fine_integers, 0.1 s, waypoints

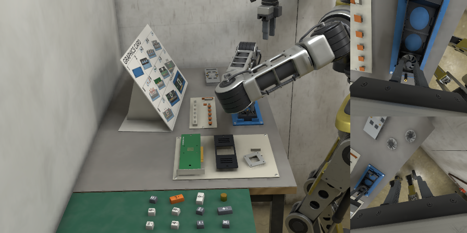R 373 -200 206, 0 0 -100, -12 -99 0, 44. L 330 126 40, 0 -1 -100, -88 -47 0, 27. Base. Camera -186 1391 722, 48 -75 -46, -86 -51 -7
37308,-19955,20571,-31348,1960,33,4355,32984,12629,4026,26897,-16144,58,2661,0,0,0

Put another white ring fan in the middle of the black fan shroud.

39115,-19595,18966,-31325,2266,-10,3549,33835,13127,5359,26867,-16343,24,2661,-28,-15,-5
